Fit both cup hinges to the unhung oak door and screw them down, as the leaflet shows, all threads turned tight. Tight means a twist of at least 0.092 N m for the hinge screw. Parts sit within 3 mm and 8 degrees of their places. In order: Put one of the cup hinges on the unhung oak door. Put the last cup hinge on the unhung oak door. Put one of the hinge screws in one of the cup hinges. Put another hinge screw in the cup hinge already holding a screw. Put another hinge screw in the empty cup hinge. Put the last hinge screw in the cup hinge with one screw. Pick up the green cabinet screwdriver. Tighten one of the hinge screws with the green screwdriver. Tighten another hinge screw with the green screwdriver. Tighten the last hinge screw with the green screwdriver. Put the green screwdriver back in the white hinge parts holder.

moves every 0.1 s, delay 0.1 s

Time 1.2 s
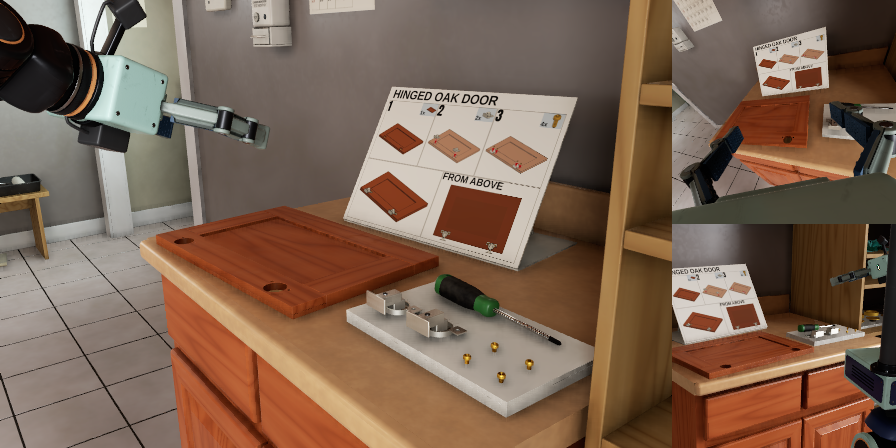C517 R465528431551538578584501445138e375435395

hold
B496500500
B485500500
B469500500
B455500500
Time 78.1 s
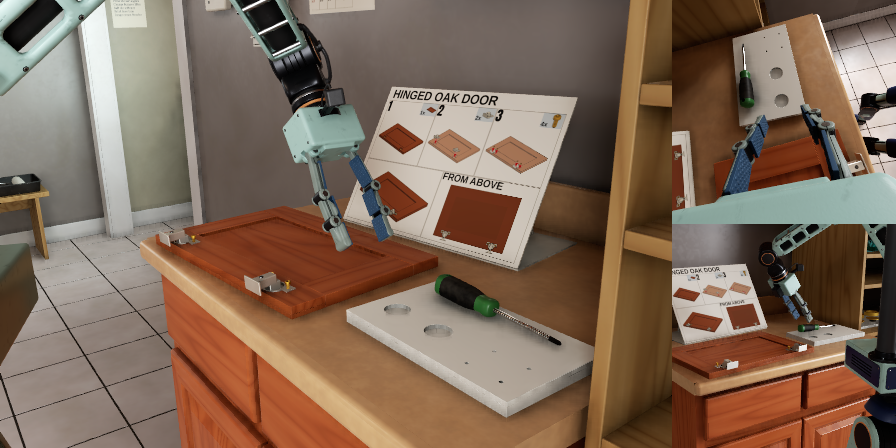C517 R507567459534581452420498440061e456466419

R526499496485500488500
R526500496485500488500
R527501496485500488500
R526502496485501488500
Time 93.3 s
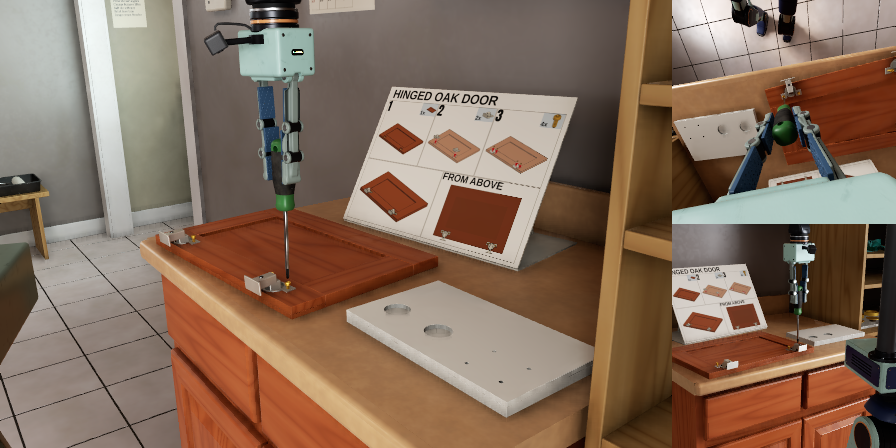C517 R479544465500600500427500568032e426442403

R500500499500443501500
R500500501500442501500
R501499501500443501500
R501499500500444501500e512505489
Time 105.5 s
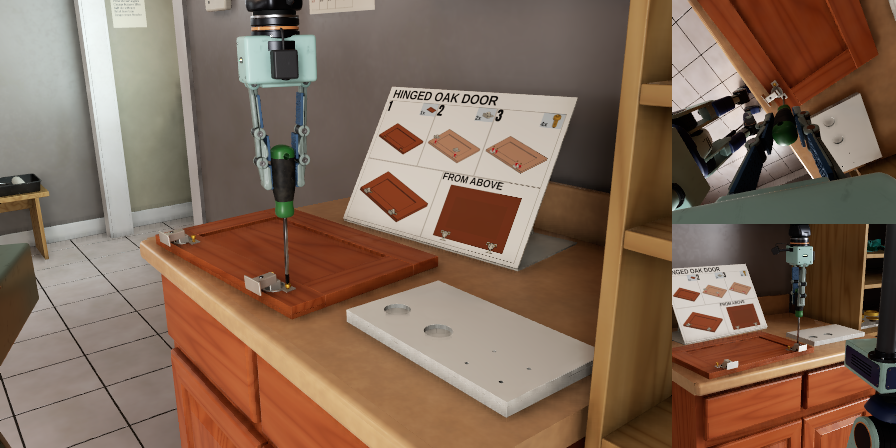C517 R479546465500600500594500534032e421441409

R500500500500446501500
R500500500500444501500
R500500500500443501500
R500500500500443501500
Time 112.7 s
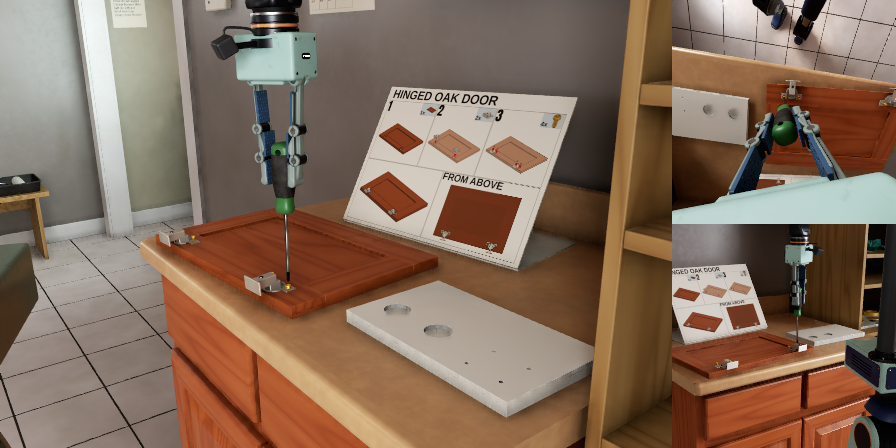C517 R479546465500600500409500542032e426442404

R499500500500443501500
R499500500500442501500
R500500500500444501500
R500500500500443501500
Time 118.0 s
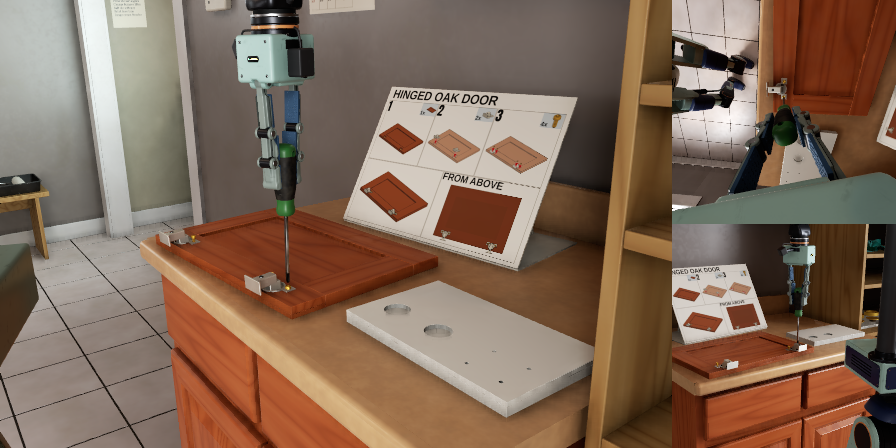C517 R479546466500600500546500589032e422441409

R500500500500443501500
R500500500500442501500
R500500500500442501500
R500500500500443502500
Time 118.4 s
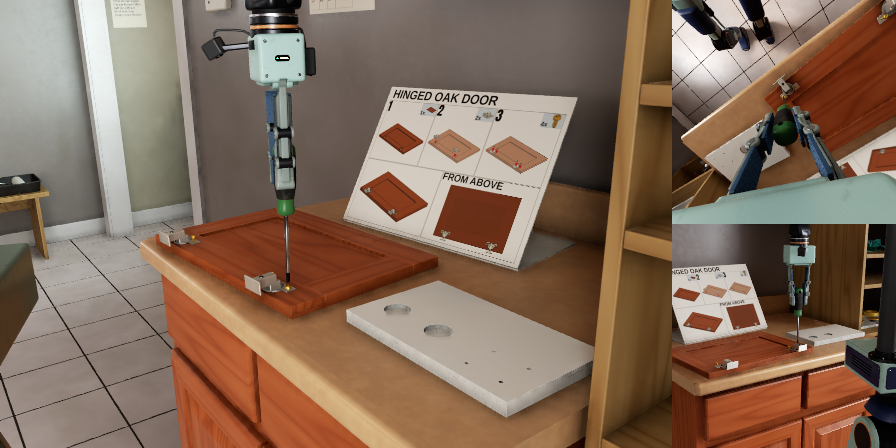C517 R479546465500600500463500593032e423441407

R499500500500443502500
R500500500500444501500
R500500500500443501500
R500499500500443501500
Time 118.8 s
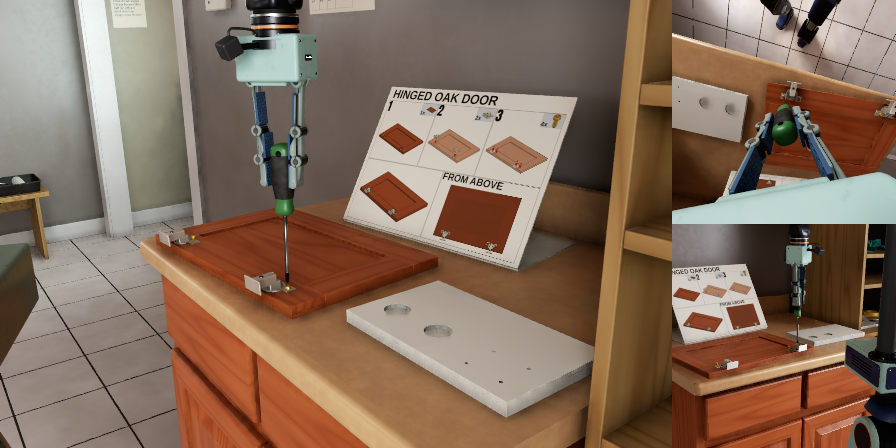C517 R479546465500600500406500533032e426442405

R500499499501443501500
R499500499501442501500
R500500500500443501500e510503490
R500500500500443501500
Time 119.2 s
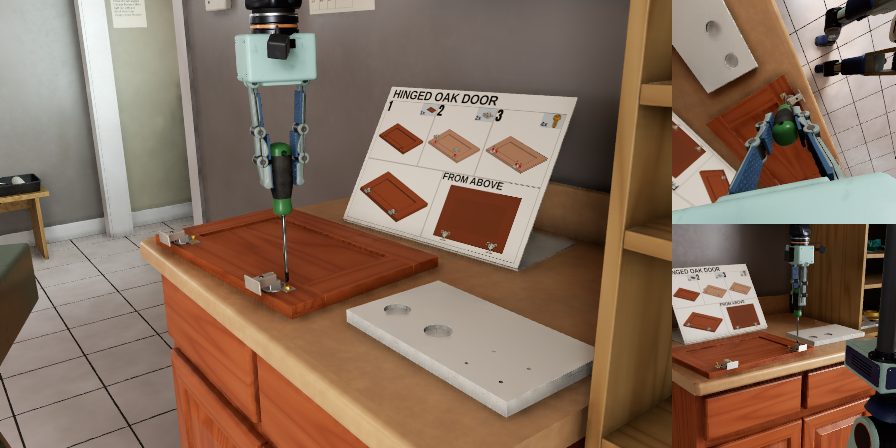C517 R479546465500600500413500450032e428442402

R501500500500442501500
R500500500500442501500
R500500500500444501500
R500500500500447501500
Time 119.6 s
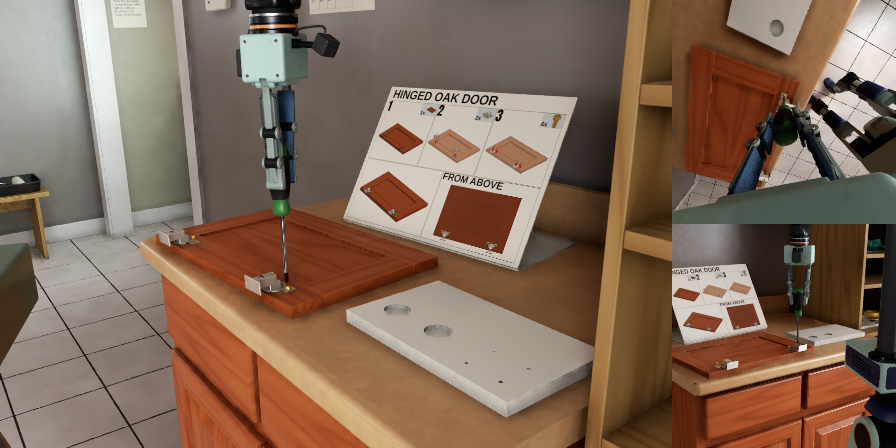C517 R479546465500600500481500402032e432444398

R500500500500466501500
R500500500500488501500
hold
hold
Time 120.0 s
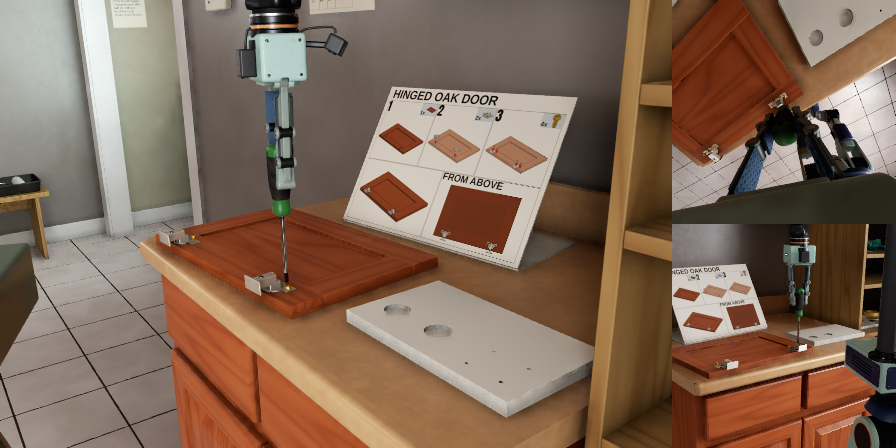C517 R479546465500600500532500405032e435445395

hold
R500505500
R500509500500503499500
R500508500500520499500
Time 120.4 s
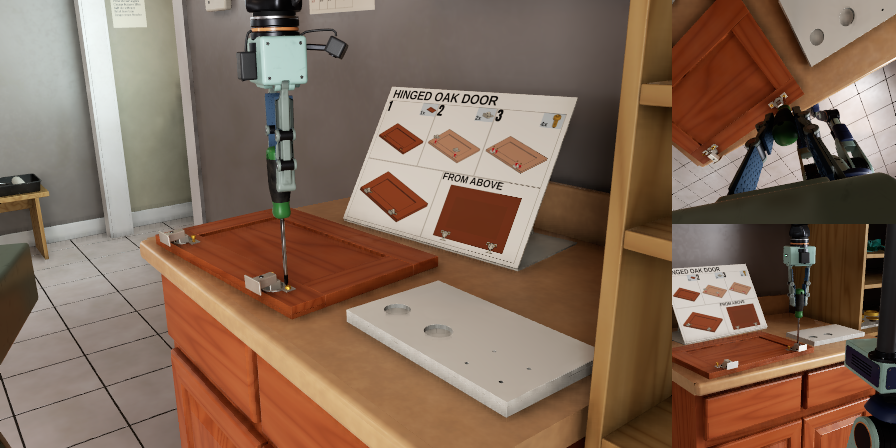C517 R479547465500600500531500405032e436446395

R500506500500538499500
R500506500500547499500
R499506500500548499500
R499506500500549499500
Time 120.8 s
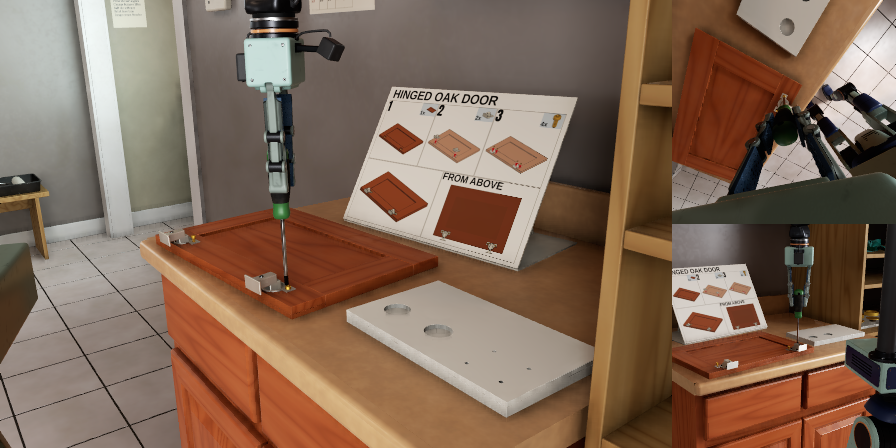C517 R479547465500600500477500403032e433444398

R499506501500549499500
R499506501500544500500
R499506500500540500500
R499506499500538500500
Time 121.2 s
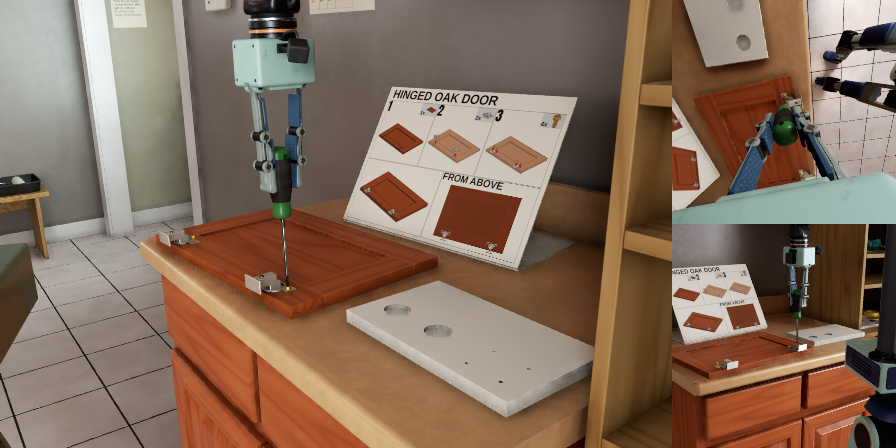C517 R479547466500600500421501438032e429443401

R499506500500538500500
R499506500499538501500
R499506500499538501500
R499506500500537501500
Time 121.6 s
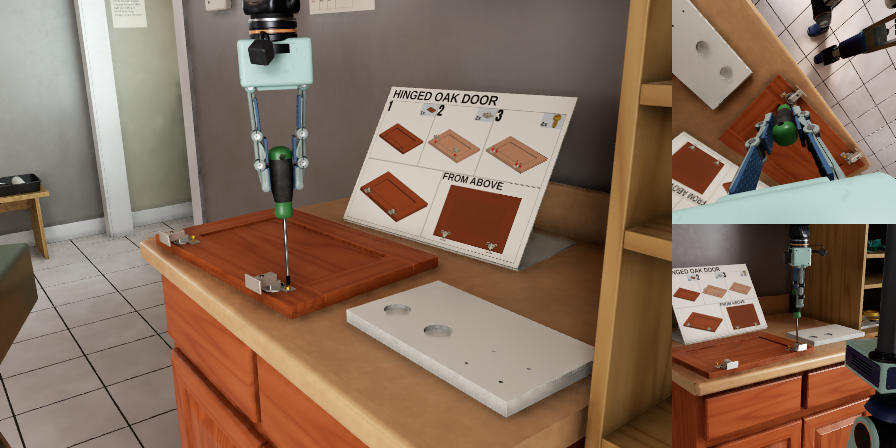C517 R479548466501600500401501490032e427442404

R498506500500536501500
R499506500500527501500
R499506500500518501500
R499505500500514501500
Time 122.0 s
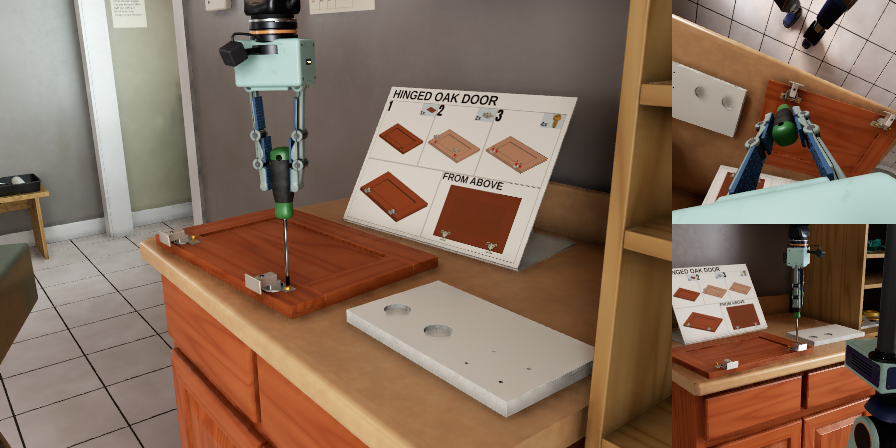C517 R479548466501600500406501534032e426442405

R499505500500513501500
R499504500500512501500
R499504500501514501500
R499504500501523501500
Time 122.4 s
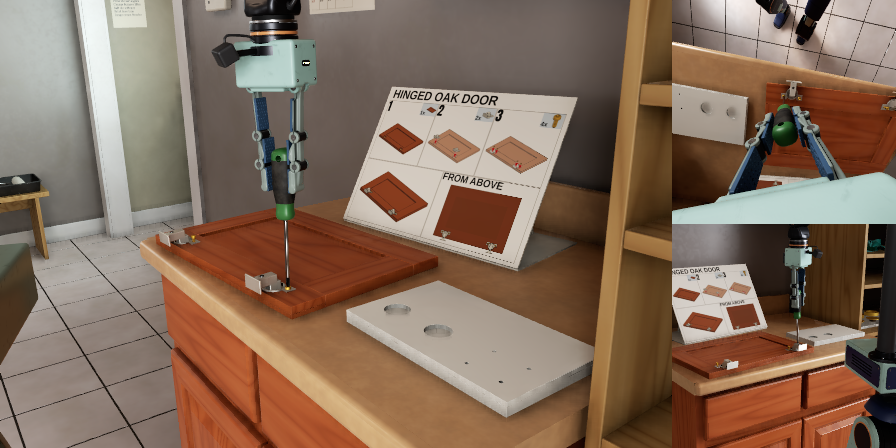C517 R479548466501600500414501551032e425442406

R499504501500533500500
R498504502500537500500
R499504501501537500500
R499504500501537501500
